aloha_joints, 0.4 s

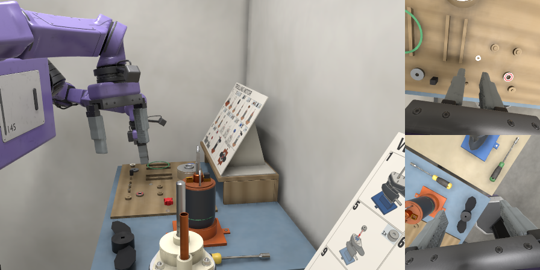R joints 123 46 77 121 -37 -113 -31, 414 -146 335, 13 -11 -98, -63 -77 0, 94. L joints 129 115 37 131 34 99 3, 341 404 106, 11 -1 -99, 16 -99 2, 28. Torso joints 746. Base. Camera 598 -826 535, -3 97 -26, 100 3 0
[2.258, 2.015, 0.638, 2.294, 0.600, 1.725, 0.054, 0.30, 2.148, 0.802, 1.349, 2.120, -0.646, -1.967, -0.544, 1.00, 0.746, 0.000, 0.000, 0.000]

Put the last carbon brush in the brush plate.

[2.034, 2.379, 0.822, 2.290, 0.539, 1.593, -0.236, 0.30, 2.146, 0.802, 1.348, 2.121, -0.650, -1.966, -0.544, 1.00, 0.747, 0.000, 0.000, 0.001]
